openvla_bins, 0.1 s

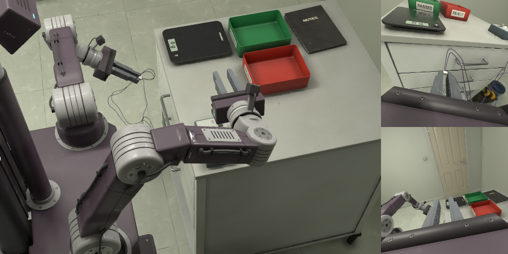R 79 -120 1358, -22 -61 76, 97 -19 13, 23. L -191 -173 1990, 86 38 33, -12 80 -59, 10. Camera 2083, -1 -60 -80

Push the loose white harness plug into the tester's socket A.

128 128 128 128 128 128 53 128 128 128 128 128 128 0
